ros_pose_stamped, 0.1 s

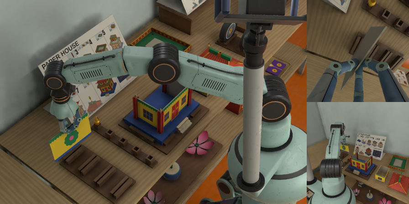R 516 415 165, -4 1 -100, -100 6 4, 0, tips 0 -7 146, 6 6 144, -5 6 145. Base. Camera -365 1042 1394, 43 -54 -72, -78 -62 0
pose: {position: {x: 0.5163, y: 0.4149, z: 0.1650}, orientation: {x: 0.684, y: -0.729, z: -0.019, w: 0.012}}
gripper: {position: 0.0000}
thumb: {thumb_x: 0.0000, thumb_y: -0.0066, thumb_z: 0.1462}
index: {index_x: 0.0060, index_y: 0.0060, index_z: 0.1439}
middle: {middle_x: -0.0048, middle_y: 0.0059, middle_z: 0.1448}
base: {forward: 0.0000, left: 0.0000, turn_left: 0.000}

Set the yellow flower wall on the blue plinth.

pose: {position: {x: 0.5115, y: 0.3905, z: 0.1943}, orientation: {x: 0.603, y: -0.797, z: -0.020, w: 0.011}}
gripper: {position: 0.0247}
thumb: {thumb_x: 0.0000, thumb_y: 0.0194, thumb_z: 0.1282}
index: {index_x: -0.0145, index_y: -0.0134, index_z: 0.1243}
middle: {middle_x: 0.0162, middle_y: -0.0155, middle_z: 0.1233}
base: {forward: -0.0001, left: 0.0000, turn_left: 0.000}
